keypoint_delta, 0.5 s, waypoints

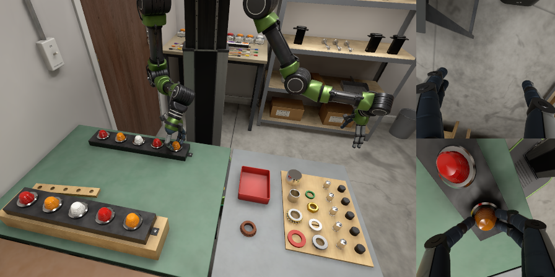R -128 704 785, 1 100 0, 57 -1 82, 34, tips 0 -27 145, 12 24 145, -12 24 145. L 726 703 879, 0 100 0, -1 0 100, 126, tips 0 75 145, 12 -74 147, -12 -74 147. Camera 761, 2 65 76, 100 -3 0

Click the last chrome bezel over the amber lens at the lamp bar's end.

R500491500500499503495500496t500500500i500501502m500502501 L500500497499500501499500501
